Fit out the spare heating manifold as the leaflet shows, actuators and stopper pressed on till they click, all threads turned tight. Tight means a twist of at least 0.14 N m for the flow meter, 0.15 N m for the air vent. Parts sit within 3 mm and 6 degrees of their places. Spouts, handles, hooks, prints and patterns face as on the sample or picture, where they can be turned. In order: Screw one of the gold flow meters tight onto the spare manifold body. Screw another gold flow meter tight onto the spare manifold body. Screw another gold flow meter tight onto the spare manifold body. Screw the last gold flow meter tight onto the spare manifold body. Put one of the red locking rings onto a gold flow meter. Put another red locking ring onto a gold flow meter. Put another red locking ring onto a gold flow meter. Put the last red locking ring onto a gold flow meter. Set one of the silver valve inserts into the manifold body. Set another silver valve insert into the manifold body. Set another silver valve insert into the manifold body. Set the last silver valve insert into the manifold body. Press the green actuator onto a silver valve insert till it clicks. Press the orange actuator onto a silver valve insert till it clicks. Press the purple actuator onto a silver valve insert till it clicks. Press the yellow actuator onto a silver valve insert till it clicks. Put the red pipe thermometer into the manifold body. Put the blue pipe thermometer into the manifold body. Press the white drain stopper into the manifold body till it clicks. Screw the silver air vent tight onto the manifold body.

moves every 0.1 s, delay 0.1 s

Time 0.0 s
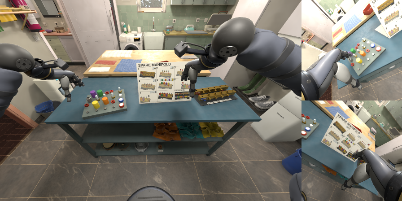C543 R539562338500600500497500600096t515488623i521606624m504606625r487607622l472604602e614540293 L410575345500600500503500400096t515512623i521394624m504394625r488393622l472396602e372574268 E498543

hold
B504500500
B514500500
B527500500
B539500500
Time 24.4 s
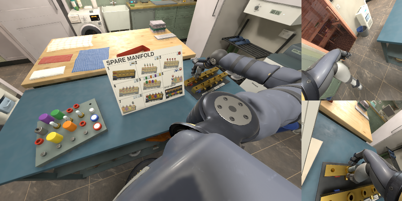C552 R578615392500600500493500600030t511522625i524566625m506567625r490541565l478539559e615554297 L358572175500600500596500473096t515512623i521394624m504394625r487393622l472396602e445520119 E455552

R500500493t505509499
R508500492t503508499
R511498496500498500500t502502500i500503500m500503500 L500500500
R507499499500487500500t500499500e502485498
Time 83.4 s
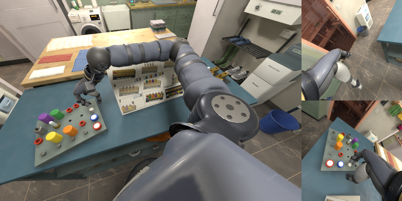C552 R431594317500600499401500489039t515520625i524574625m506574625r491540566l479539560e527553356 L359571175500600500596500473096t515512623i521394624m504394625r487393622l472396602e446520118 E455552

R448509485501502500500
R448509486
R448509485500501501500
R450510486500502501500
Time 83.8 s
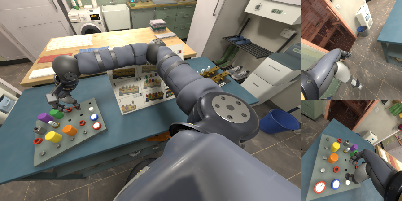C552 R411596311501600500400501491039t515520625i524574625m506574625r491540566l479539560e503553350 L359570175500600500596500473096t515512623i521394624m504394625r488393622l472396602e446520119 E455552

R455510488
R461509489e468503477
R467509491e474502479
R475510494500501501500
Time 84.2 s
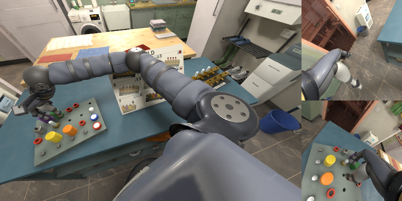C552 R388601304501600500400501493039t515520625i524574625m506574625r491540566l479539560e486556339 L359570175500600500596500473096t515512623i521394624m504394625r487393622l472396602e446520119 E455552

R483512497
R492510499
R498508501
hold
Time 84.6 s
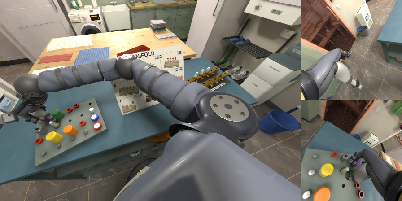C552 R380606302500600500400500494039t515520625i524574625m506574625r491540566l479539560e479558333 L359571175500600500596500473096t515512623i521394624m504394625r487393622l472396602e446520119 E455552

hold
R501500500
hold
R500502500
R500506500
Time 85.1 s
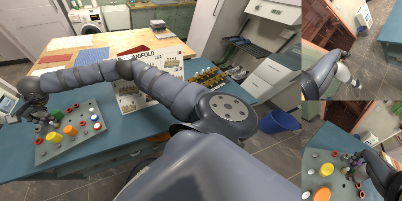C552 R380607302500600500400500494039t515520625i524574625m506574625r491540566l479539560e479559334 L359571175500600500596500473096t515512623i521394624m504394625r487393622l472396602e446520119 E455552

R500511500
R500517500
R500520500
R500519500
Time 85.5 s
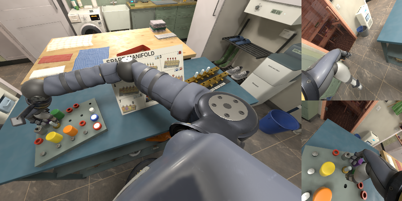C552 R380611302500600500400500494039t515520625i524574625m506574625r491540566l479539560e479561333 L359571175500600500596500473096t515512623i521394624m504394625r487393622l472396602e446520119 E455552

R500516501t500506500i500496500m500495500
R501512501
R500507500t500506500i500496500m500495500
R500503500t500505500i500496500m500495500
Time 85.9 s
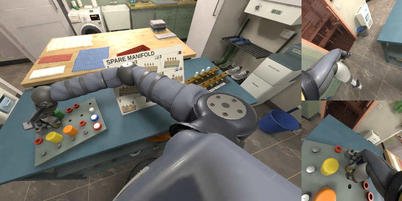C552 R380619302500600500400500494031t515524625i524571625m506570625r491540566l479539560e479566332 L359571175500600500596500473096t515512623i521394624m504394625r487393622l472396602e446520118 E455552

R500502500t500505500i500496500m500495500
Rt500505500i500495500m500495500
Rt500500499i500498500m501501500
Rt500506498m500498499l500500499
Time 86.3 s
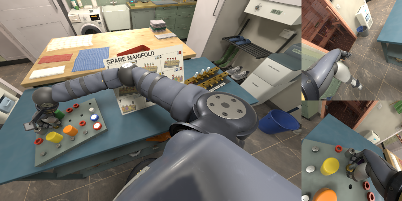C552 R380620302500600500400500494023t515528625i524566625m506566626r491540566l479539560e479566332 L359571175500600500596500473096t515512623i521394624m504394625r487393622l472396602e446520119 E455552

Rt501511497i499498499m500496498r499500498l500500498
R500498500t501510498r500500497l501500497
R500492500i499497499r500500497
R503485501r500500497l501501497e501489504
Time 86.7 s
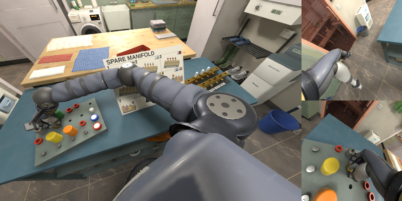C552 R380620302500600500400500494022t515529624i524567625m506566625r490540564l479539558e479566332 L359571175500600500596500473096t515512623i521394624m504394625r487393622l472396602e446520118 E455552

R510478503500501500500i500496499r500500497e507485510
R520474507500502500500m500495498r500500497l500500498e516485517
R533475511500503500500r500500497l500500498e527487524
R544478515500503500500t500510497i499495499l500500498e536489528
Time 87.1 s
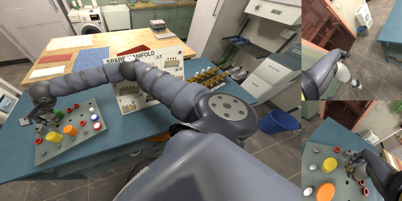C552 R383613303500600500400500495022t515529624i524567625m506566625r490540561l479540555e483561337 L359571175500600500596500473096t515512623i521394624m504394625r488393622l472396602e446520119 E455552

R548480516500504500500t500511497m500494498r500501497l500501498e541487528
R549481516500504499500l500501498
R550482516500504499500
R550483516499504499500r499501499l500501499
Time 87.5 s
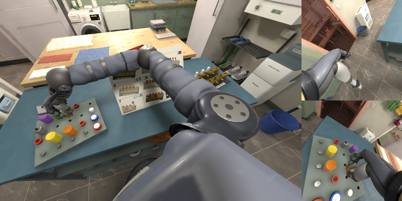C552 R404602310500600500400500501022t515529624i524567625m506566625r491541557l479540552e500555348 L359571175500600500596500473096t515512623i521394624m504394625r488393622l472396602e446520118 E455552

R550483516499504499500
R550483516500505499500
R550483516500505500500r500502499e551490510
R551484516500504499500e553490506
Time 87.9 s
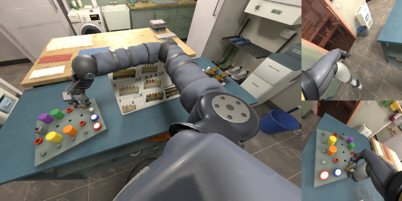C552 R425595317500600500400500508022t515529624i524567625m506566625r490542556l478541551e520552355 L359571175500600500596500473096t515512623i521394624m504394625r488393622l472396602e446520118 E455552

R551484516500504499500e553492502
R550484516500504499500e556493499
R550485518500504499500
R550486520500505499500
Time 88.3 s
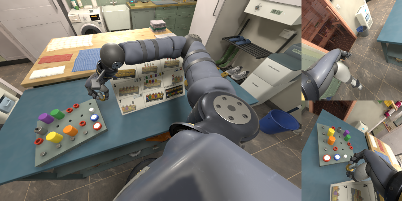C552 R445589323500600500401499514022t515529624i524567625m506566625r490543556l478541551e544549356 L359571175500600500596500473096t515512623i521394624m504394625r488393622l472396602e446520118 E455552

R549487521499506499500
R549488522499506500500
R549490523500507500500
R549492523500509499500
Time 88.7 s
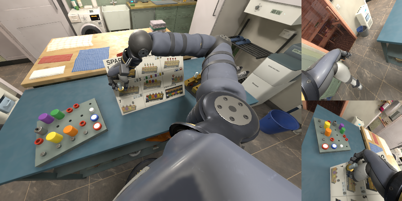C552 R469583333499600500403500522022t515529624i524567625m506566625r490543556l478541551e569549350 L359571175500600500596500473096t515512623i521394624m504394625r487393622l472396602e446520118 E455552

R549493522500510499500
R549494522500511500500
R550495522500511500500
R551496521500512499500e538507461
